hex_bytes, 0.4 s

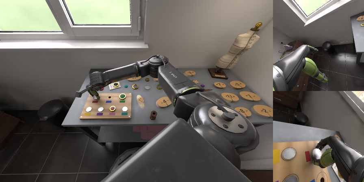R -274 490 375, 0 100 0, -78 0 63, 36, tips 15 20 125, 24 71 125, 6 71 125, -10 42 56, -22 42 51. L -572 161 13, 0 100 0, 57 0 -82, 96, tips 15 12 123, 21 -106 124, 4 -106 125, -13 -107 122, -28 -104 102. Base. Head -35 49. Camera 523, 0 76 65, 100 0 0

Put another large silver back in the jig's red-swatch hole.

8008008008008008007C68077AE8048018638048008818028027D78298087E6841800800800800800800000800800800800800800800800800800800800800800800800800800800800
